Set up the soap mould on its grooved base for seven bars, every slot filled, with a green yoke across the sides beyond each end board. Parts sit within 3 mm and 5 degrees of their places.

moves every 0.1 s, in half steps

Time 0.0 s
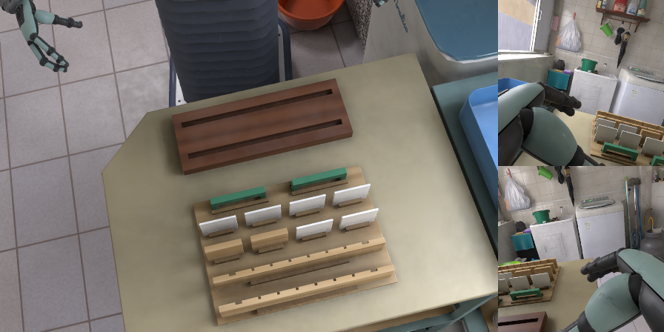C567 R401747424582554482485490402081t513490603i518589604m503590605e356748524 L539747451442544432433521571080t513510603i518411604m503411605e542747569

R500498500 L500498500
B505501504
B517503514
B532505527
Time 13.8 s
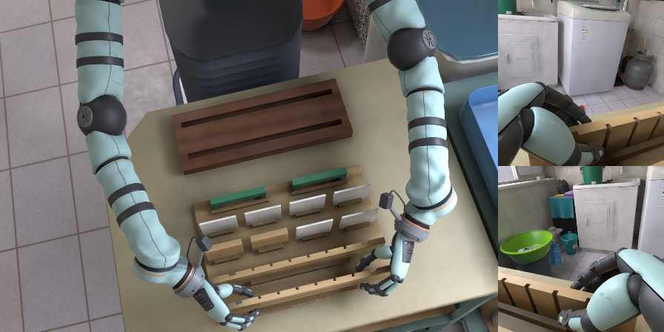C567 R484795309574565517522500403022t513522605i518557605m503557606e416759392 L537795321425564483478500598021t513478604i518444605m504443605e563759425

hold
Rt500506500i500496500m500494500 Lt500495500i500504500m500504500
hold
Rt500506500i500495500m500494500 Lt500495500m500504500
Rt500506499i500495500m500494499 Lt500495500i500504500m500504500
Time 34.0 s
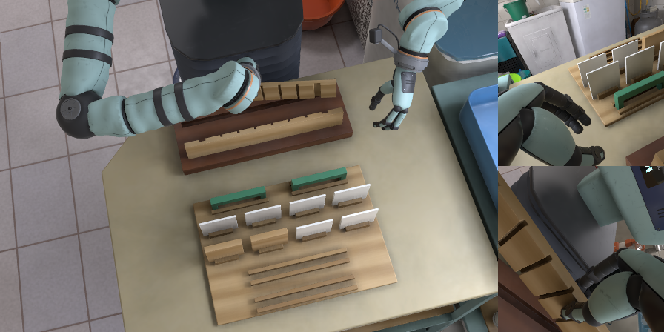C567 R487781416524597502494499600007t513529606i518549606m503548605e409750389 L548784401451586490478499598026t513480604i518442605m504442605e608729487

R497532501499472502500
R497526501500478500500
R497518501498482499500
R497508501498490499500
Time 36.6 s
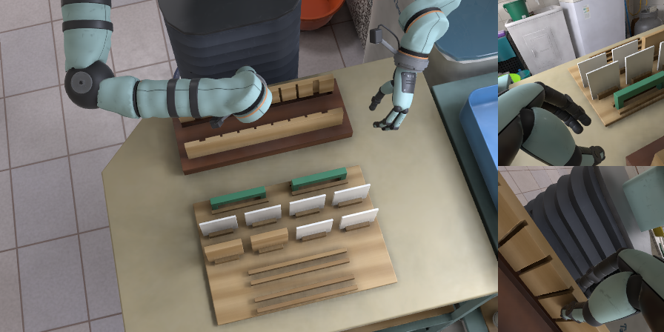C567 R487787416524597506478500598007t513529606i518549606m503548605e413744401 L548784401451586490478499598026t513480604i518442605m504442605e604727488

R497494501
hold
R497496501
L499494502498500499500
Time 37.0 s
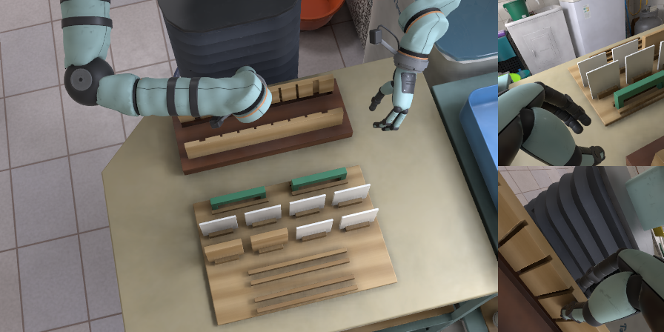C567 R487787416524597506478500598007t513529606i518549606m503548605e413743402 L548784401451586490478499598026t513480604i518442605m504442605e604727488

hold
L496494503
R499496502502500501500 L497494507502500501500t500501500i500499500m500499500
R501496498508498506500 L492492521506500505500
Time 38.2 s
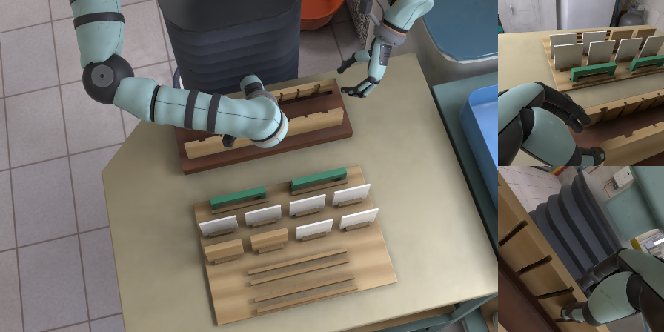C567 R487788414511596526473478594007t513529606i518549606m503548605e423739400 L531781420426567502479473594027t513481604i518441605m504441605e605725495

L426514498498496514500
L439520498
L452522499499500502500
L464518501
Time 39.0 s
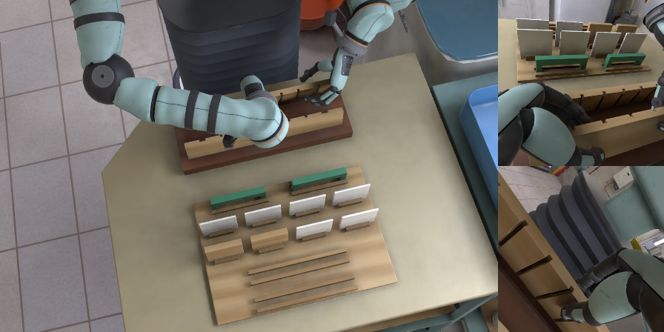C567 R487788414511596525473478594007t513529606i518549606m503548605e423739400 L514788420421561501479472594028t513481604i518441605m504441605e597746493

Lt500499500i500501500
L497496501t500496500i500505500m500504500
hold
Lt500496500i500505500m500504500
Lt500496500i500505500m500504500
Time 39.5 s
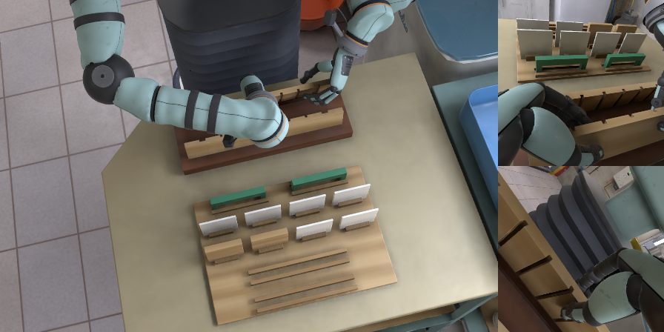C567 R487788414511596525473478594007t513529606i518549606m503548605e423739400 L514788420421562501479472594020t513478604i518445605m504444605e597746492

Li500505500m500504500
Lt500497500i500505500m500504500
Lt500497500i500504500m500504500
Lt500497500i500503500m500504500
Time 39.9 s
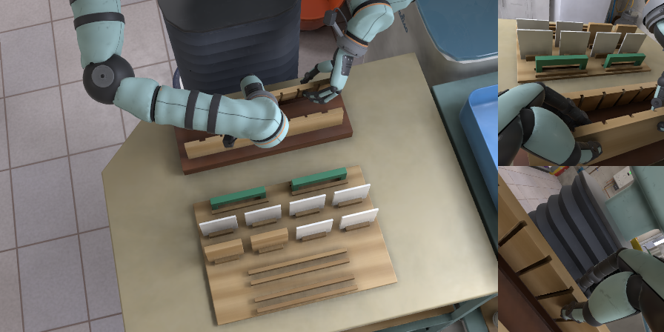C567 R487788414511596525473478594007t513529606i518549606m503548605e423739400 L514788420421562501479472594012t513474604i518451606m504449605e597746492

Lt500496500m500504500
Lt500493498i499506498m500501499
Lt502481493i499514494m500504497
Lt504471486i499520490m500508495
Lt504471485i499521489
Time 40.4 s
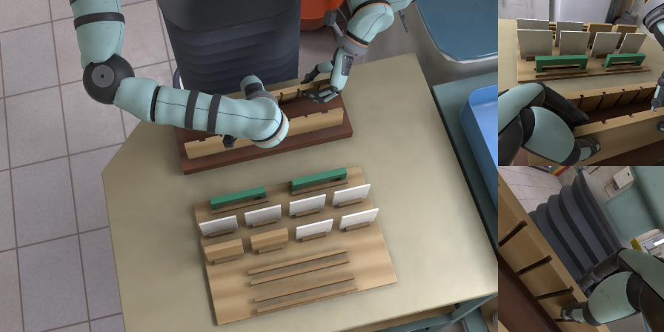C567 R487788414511596525473478594007t513529606i518549606m503548605e423739400 L514788420421562501479472594006t513471604i518452605m504451604e597746492

Lt504471485i499522489m500510496
hold
Lt503472486
Lt503475488i500520490m501508496
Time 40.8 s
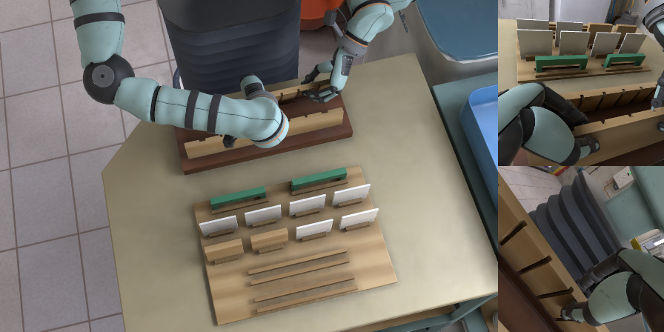C567 R487788414511596526473478594007t513529606i518549606m503547605e423739400 L514788420421562501479472594006t513471604i517452605m503452604e597746492

R499500502 L499500502497500501500t502477490i500518492m501507497
R499504502496500500500 L499506502t502479491i500517493m501506497
R499504502 L499508502497500501500t502480492i501516493
R499504502 L497504501t502481492
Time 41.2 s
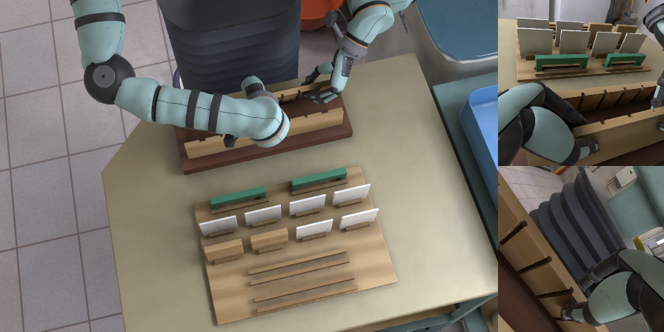C567 R488789414511597524473480594007t513529606i518549606m503548605e423740401 L514789420421561500479474594006t512471604i516452605m504452604e597747494

R496504503 L497502501t502482493i501515494m500505498
R498502504499500502500 L497504501i495512495
R500500500499502502500 L498502499500502500500t502481493
R500498496500504500500 L500500496t502482493
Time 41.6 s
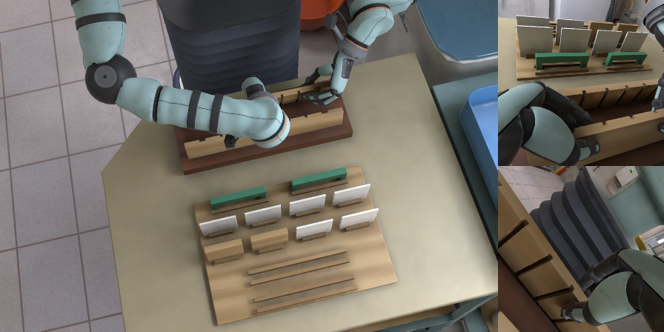C567 R488790414510597523474480594007t513529606i518549607m503548605e424741401 L514790419421561500480474594007t512472604i520453605m504452604e597747493

R499498497 L500498496498502499500t503482493
L499500497497502501500i498513494m500504498
R501498503 L500500500t503481493i498514494
R504500502 L503498504
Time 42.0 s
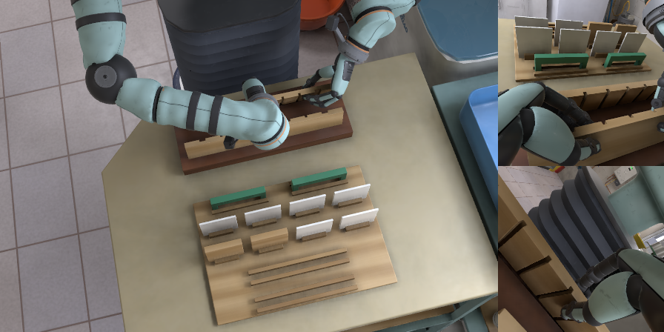C567 R488790414510597523475480595007t513529606i518549607m503548605e424741401 L515791419420560500481475595006t513472604i520453605m504452604e597747493

R504500502 L503498504501500498500t502479492
R499500502499500497500 L500498500502500496500
R497500501499498497500 L498498499
R499498497 L498498499498496499500
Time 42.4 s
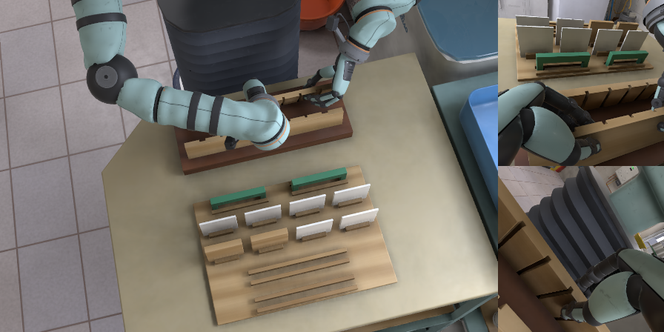C567 R488791414511597523474480595007t513529606i518549607m503548605e424741402 L515791419421562501481474595006t513472604i521453606m504452604e597746493

R498498499496498498500 L496498503494496499500
R497498505488498497500 L495498506488500497500t502481492i496515493
R495498511480500495500 L495498511481500493500
R494498513475500493500 L494498513475500493500
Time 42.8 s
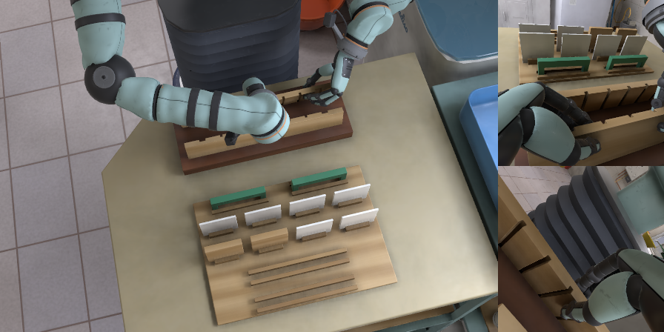C567 R488791414513598516473488596007t513529606i518549607m503548605e422742401 L515791420423563494478483596006t513471604i518452606m504452604e595750497

R494500517473500492500 L495500515472500494500t503480492i498516493
R494502517474500494500 L494504517474500494500t503478491i499517492m500505498
R496504514482500496500 L496506514482500496500
R497506507 L497506507492500498500
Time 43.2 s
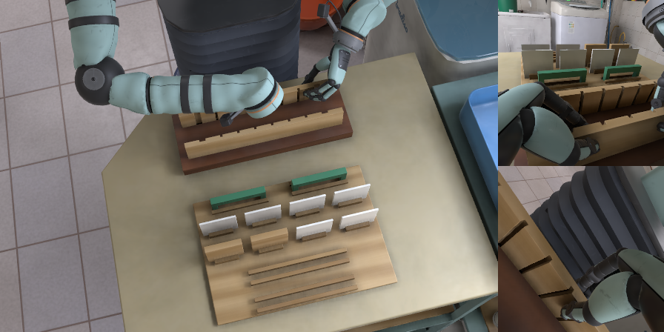C567 R488792417518598498473507596007t513529606i518549607m503548605e418744402 L514792422425564483478501598006t512471604i514453605m504452604e591756507

R496504503 L498504504t504477490
hold
hold
L499496502500500500500
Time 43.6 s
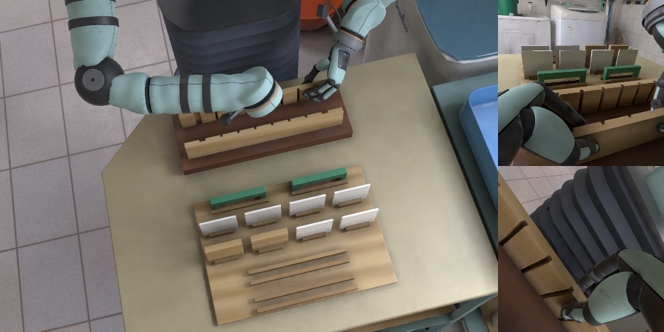C567 R488793417518598498473507596007t513529606i518549607m503548605e418744402 L514793422425564482478502598006t512471604i514453605m503452604e590756508

hold
hold
hold
Rt498503498i500494498m500499500 Lt502483493i503514494m500504498
Rt499501500i500498500 Lt501494498i501504498m500501499
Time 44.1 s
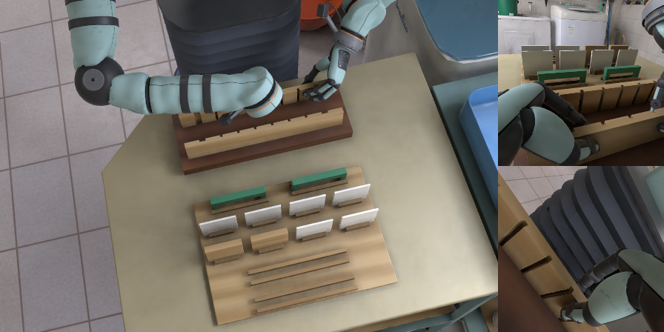C567 R488793417518598498473507596008t513528606i518548606m503548605e418744402 L514793422425564482478502598006t512472604i516453605m503452604e590756508

Rt501500500i500501500m500501500 Lt500501500i499500500m500499500
Rt501500500i500502500m500501500 Lt500501500i497499500m500499500
Rt500499500i500503500m500502500 Lt500502500i498499500m500498500
Ri500503500m500503500 L497498501t500502500i499498500m500498500
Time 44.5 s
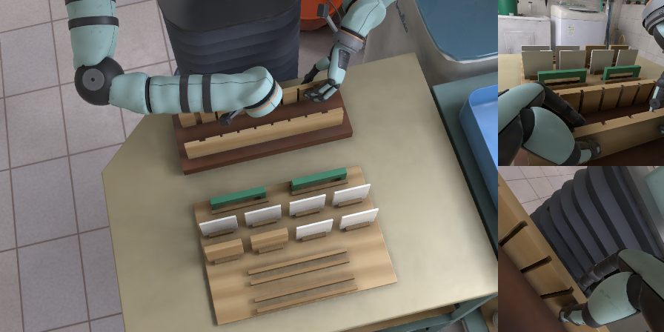C567 R488793417518598498473507596012t513526606i518551607m503550606e418744402 L514793422425564482478502598011t512474604i513451605m503450604e590756508

Rt500495499i500505499m500506499 Lt500505500i499493499m500494500
Rt500492499i500508499m500510500 Lt500507500i501491499m500493500
Rt500494499m500508500 Lt500505501i503493500m500494501
Rt500497499m501504500 Lm500496501
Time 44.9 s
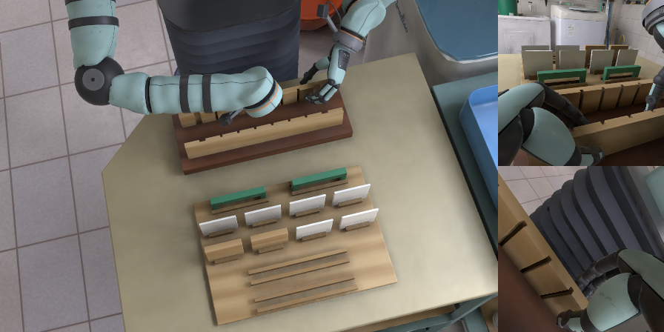C567 R488793417518598498473507596026t513520605i518558606m503559605e418744402 L514793422425564482478502598024t512480604i515443605m503443605e590756508

Ri500501500 Li503498501
hold
R499494502 L499494502t501499500
R499478502 L498480504
R494460499500502500500 L497464501501500498500
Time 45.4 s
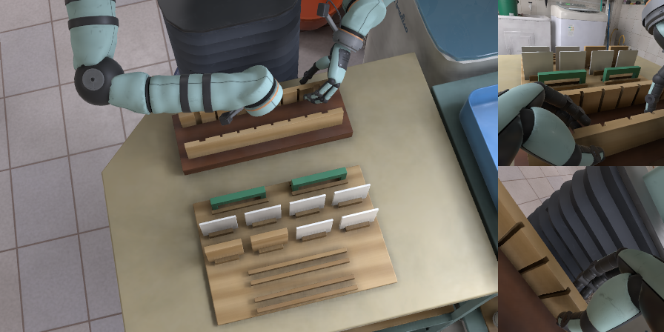C567 R488791417518598498473507596026t513520605i518558606m504559605e418743402 L514791422425564482478502598025t512480605i517441606m503442605e591756508

R479450488500508500500 L501456489502500490500
R460450472500516500500 L503456479503500479500
R439458456504524500500 L505468471506500472500
R424464445505530498500 L506480463509500467500
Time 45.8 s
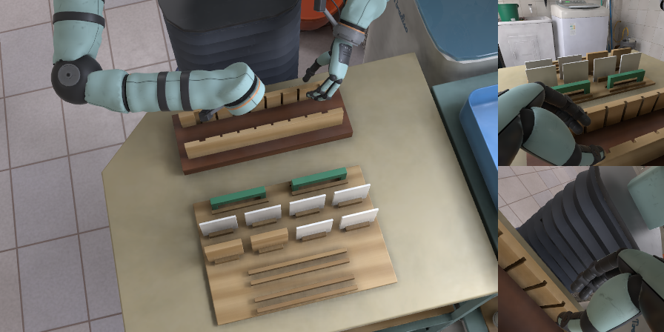C567 R480781411518598496484507599026t513520605i518558606m504559605e407736399 L516784418434574484479502598025t513480605i517441606m503442605e594753499

R418468439504534500500 L507486461508500464500
R418470439504534500500 L508488464508500464500
R420470440504532500500 L509488462508498464500
R422468441504534500500 L509488462508498464500
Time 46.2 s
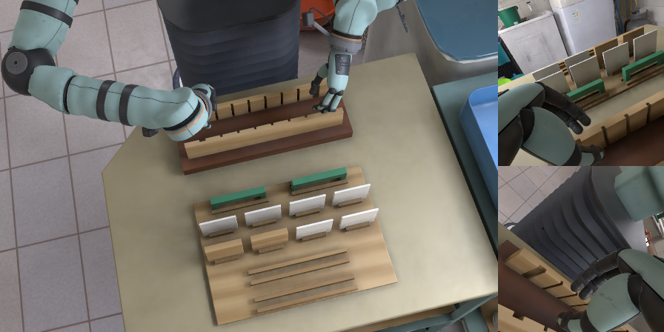C567 R462775397518598495510503599026t513520605i518558606m504559605e388730402 L519782410457589489478501598025t513480605i517441606m503442605e592751482

R426470445504536500500 L509488462508500464500
R434476452503534499500 L509490462507500466500
R448482460499534497500 L508490464507500466500
R461486471497536496500 L508490464508500464500
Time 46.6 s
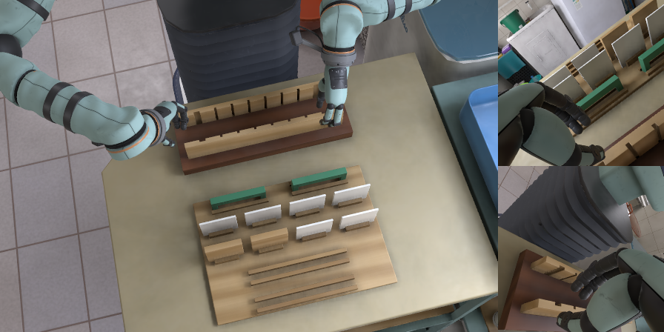C567 R448770386517598492536501593026t513520605i518558606m504559605e375725407 L521781401481598495479501598025t513480605i517441606m503442605e588749466

R468488478496536498500 L509490462508500464500e470480428
R474492481496536498500 L511490463508500464500
R477494483495536496500 L511490463508498464500
R479492484495536496500 L509490462508498464500
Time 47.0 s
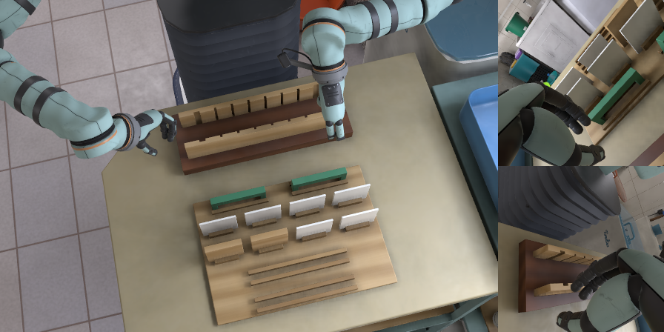C567 R441769381516597485561502579026t513520605i518558606m504559605e367723413 L524780392509600501478500598025t513480605i517441606m503442605e581745452

R481492484495536496500 L508490464507500466500
R482494487495536496500 L510492465507500466500
R482494487495536496500 L511492463507500466500
R484494486495536496500 L511492463507500466500
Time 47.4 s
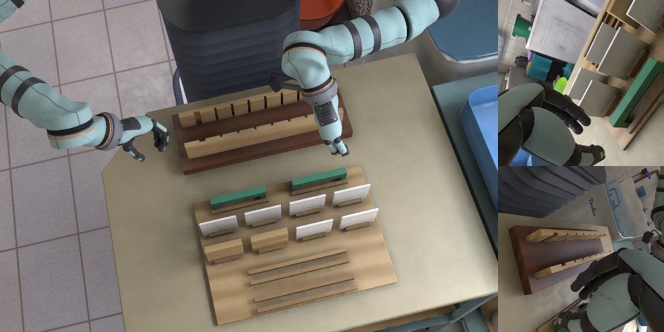C567 R437768377514596477580502560026t513520605i518558606m504559605e360722419 L527778384535594508478500598025t513480605i517441606m503442605e572742441

R484496486495536497500 L510494465508500464500
R484494486495536497500 L511494463508500464500
R484494488495536496500 L511496457507500466500
R484494488494536495500 L513502453506500468500
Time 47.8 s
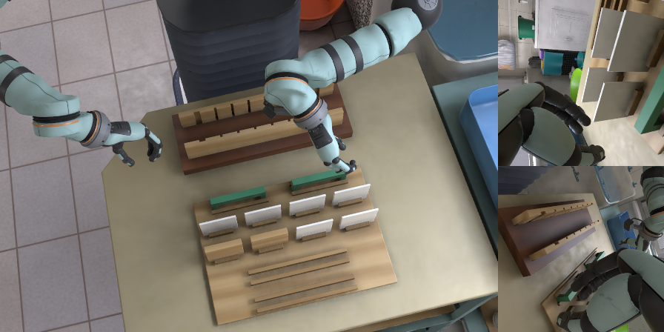C567 R433767373509595471594502535026t513520605i518558606m504559605e355720424 L530777375558580514478499597025t513480605i517441606m503442605e562739433

R484494486494534495500 L513510453504500478500
R486494487495532496500 L512518455501502487500
R494494495496520498500 L512518466498502495500
L509514476
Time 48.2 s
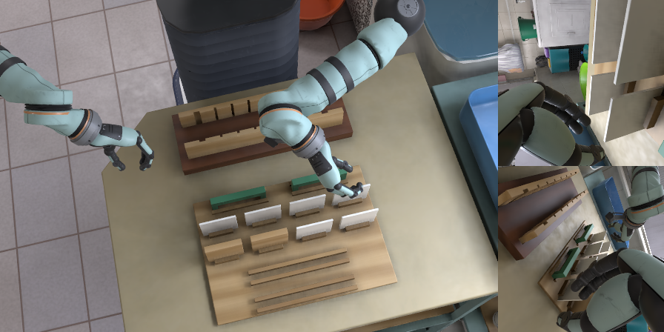C567 R430767370505594466599500513026t513520605i518558606m504559605e352717428 L533780365568572516477500597025t513480605i517441606m503442605e554737429

R503496504500500500500 L505508489
hold
hold
hold
R501498503
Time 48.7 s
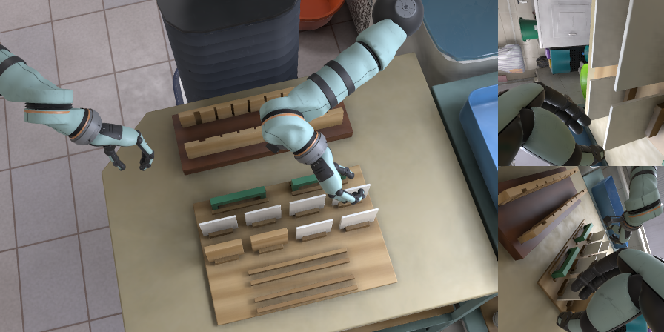C567 R430767370505594466599500513026t513520605i518558606m504559605e352717428 L533782363568572515478500598025t513480605i517441606m503442605e554737429

hold
R503498504 L505498504
hold
hold
hold
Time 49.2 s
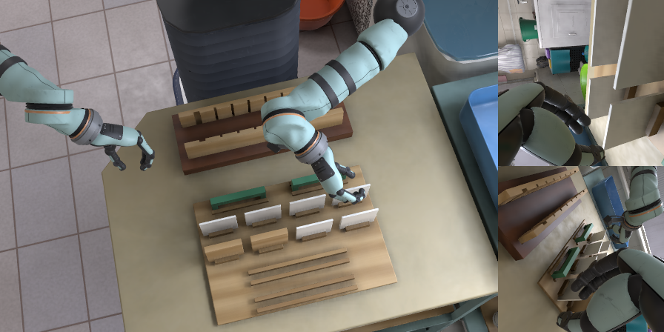C567 R430767370505594466599500513026t513520605i518558606m504559605e352717428 L534782363568572515478500598025t513480605i517441606m503442605e554737429

L502508501t500498500i500502500m500501500
L500520500t501490498i500507499m500503499
L499526502500500500500t500497500i500503500m500503500e487502499
L501528503t500493498i500505499m500503499
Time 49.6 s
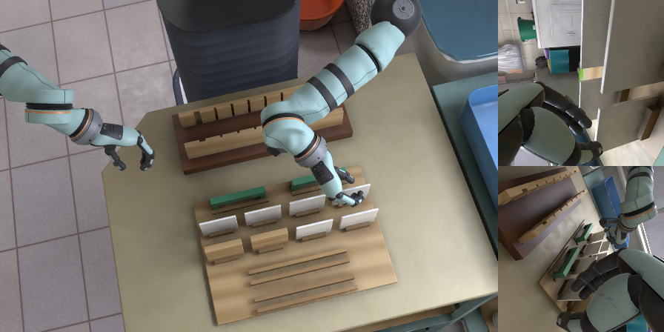C567 R430767370505594466599500513026t513520605i518558606m504559605e352717428 L534786363568572515478500598016t513474604i517446605m503444605e553738429

L503524504t501484494i500511496m500506498
L503518504500500500500t500499500i500502500m500501500
L501508503t500494498i500505498m500502499
Lt499510503i500494502m500499501
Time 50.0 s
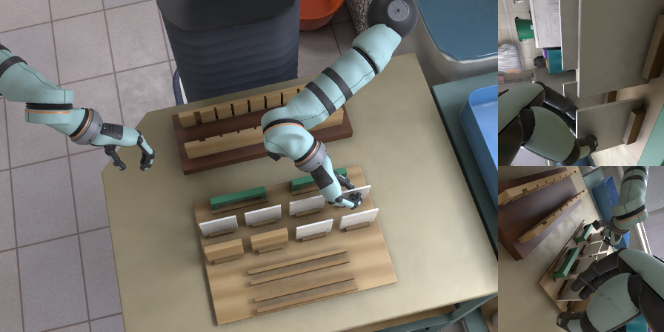C567 R430767370505594466599500513026t513520605i518558606m504559605e352717428 L534791363568572515478500598006t513468602i517451604m503447604e552739429

hold
Lm500499501
Lt500503501
hold
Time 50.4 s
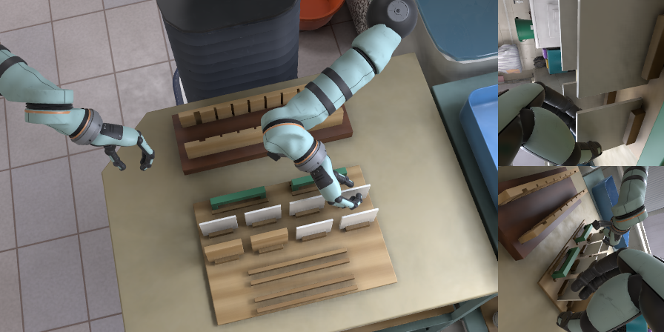C567 R430767370505594466599500513026t513520605i518558606m504559605e352717428 L534791363568572515478500598016t512475604i517446605m503446605e552739429

Lt501494500i500506500m500506500
Lt501490500i500508500m500510499
Li500509499
Li500506499
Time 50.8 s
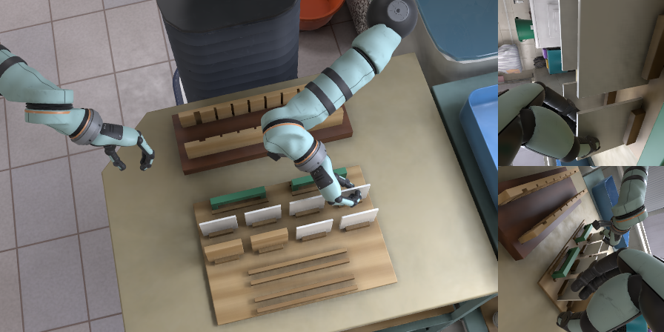C567 R430767370505594466599500513026t513520605i518558606m504559605e352717428 L534791363568572515478500598002t513468605i517453605m503454605e552739429

Lt500496499m501503499
Lt500494498i500504499m501505498
Lt500491496i500506498m501506497
Lt500490495i500508496m501507496
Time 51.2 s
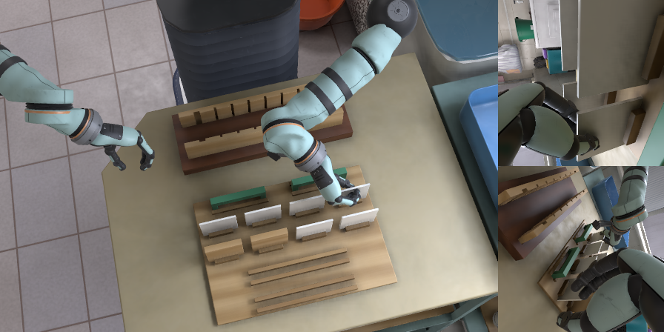C567 R430767370505594466599500513026t513520605i518558606m504559605e352717428 L534791363568572515478500598000t513468605i518455605m504456604e552739429

Lt500489495i500508496m500507496
Lt500486494i499508496m500507496
hold
hold
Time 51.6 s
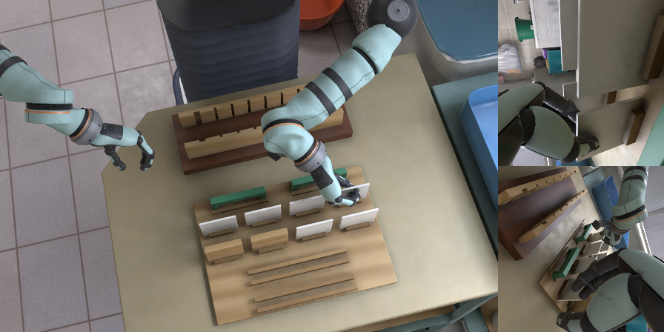C567 R430767370505594466599500513026t513520605i518558606m504559605e352717428 L534791363568572515478500598000t513468604i518457604m504457603e552739429

L501476503
L501454503500502500500
L500438509500514500500
L496430514500524500500
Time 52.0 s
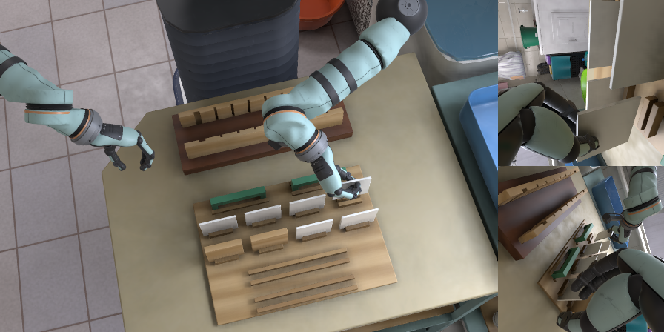C567 R430767370505594466599500513026t513520605i518558606m504559605e352717428 L533781364569572510485500599000t513468604i517456604m504457603e556736429

L478440518500532500500e535468501
L457454522500536500500
L436472523500536500500
L423484523501536498500
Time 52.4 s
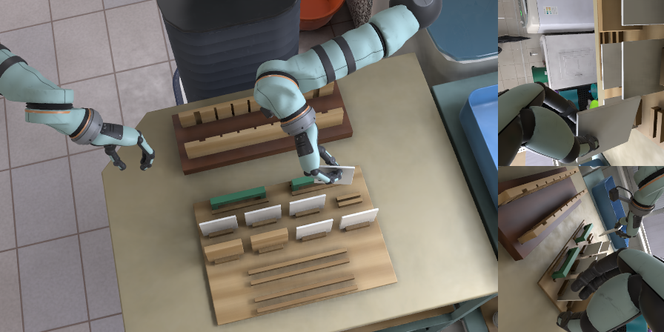C567 R430767370505594466599500513026t513520605i518558606m504559605e352717428 L522773367569572491512501599000t513468604i517456604m504457603e561731429

R502498501 L416490523502538501500
L416490524502538501500e477492487
L416490524500536500500e475490486
L416492524500536500500e473492487
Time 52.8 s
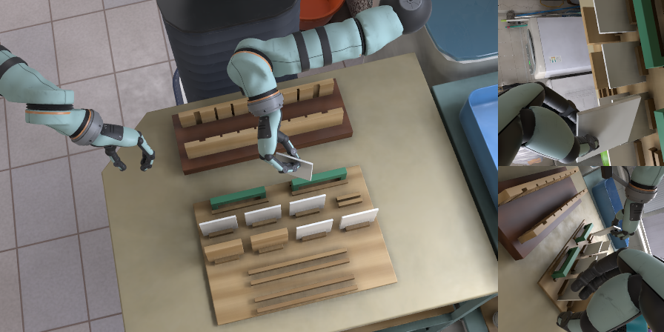C567 R430767370505594466599500513026t513520605i518558606m504559605e352717428 L503771371564571472540500592000t513468604i517456604m504457603e556730427

L417492525499538502500e473492487
L417490525501538503500
L420490524502536501500
R501496503 L421490527500538500500
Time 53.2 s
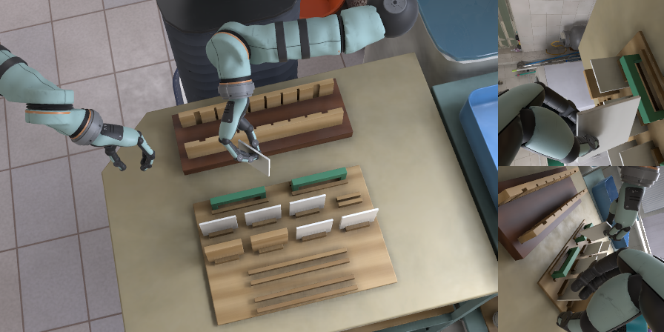C567 R430767370505594466599500513026t513520605i518558606m504559605e352717428 L484770376554572456564499577000t513468604i517456604m504457603e549729424

L434492533499538502500
L448496540499538502500
L463498547502538501500e507486499
L474500552502536501500e515484501
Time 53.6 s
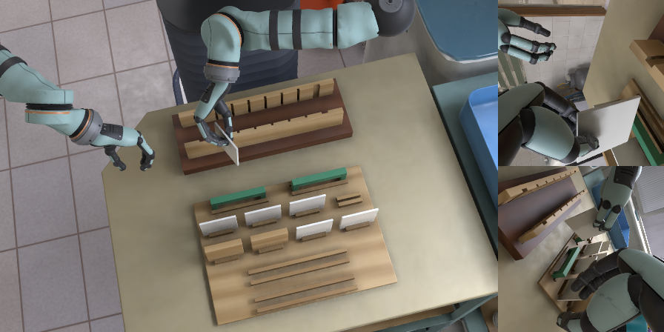C567 R430767370505594466599500513026t513520605i518558606m504559605e352717428 L472769384539572442583500555000t513468604i517456604m504457603e548727423

L483500556499536502500
L489502561500538500500
L493504561502536501500
L493504557502532501500
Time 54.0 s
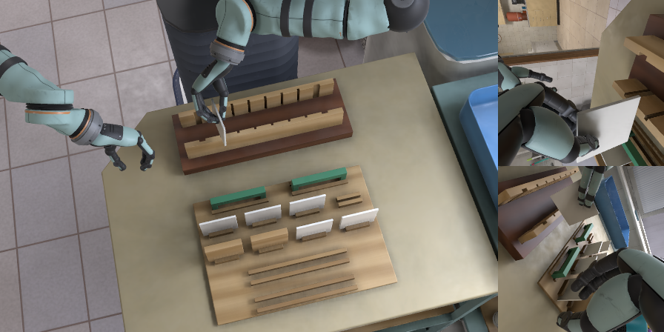C567 R430767370505594466599500513026t513520605i518558606m504559605e352717428 L469770397521572434595500531000t513468604i517456604m504457603e554726425

L494506546500522500500
L497510534500514500500
hold
L501500507
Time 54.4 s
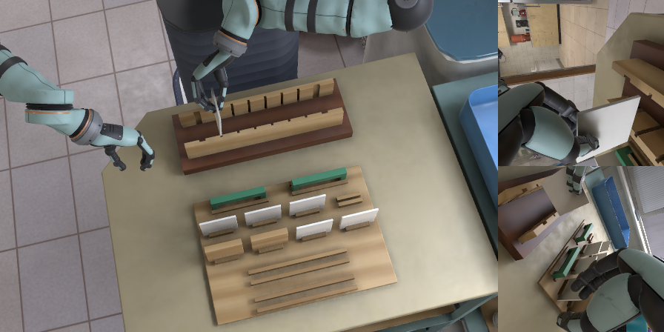C567 R430767370505594466599500513026t513520605i518558606m504559605e352717428 L468772402515572432598500522000t513468604i517456604m504457603e556727426

hold
hold
L498502508495502491500
L494506513491504482500e473494487
L496506509491504487500
